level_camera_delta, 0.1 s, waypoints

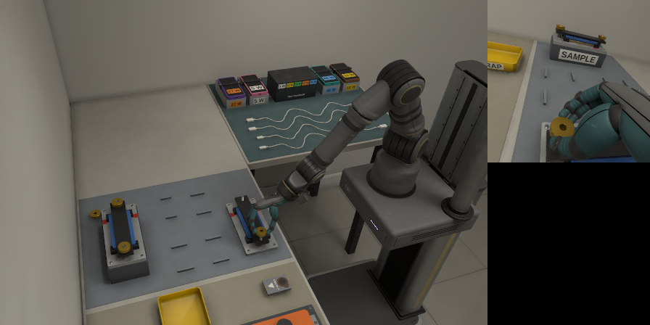R 87 914 803, -9 87 -48, -98 -1 18, 24, tips 12 21 104, 20 58 105, 5 58 105. Base. Camera 988, 3 64 77, 100 -4 0

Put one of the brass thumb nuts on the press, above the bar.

R501510500502500502485t501509498i499495499m500497499 B499500500
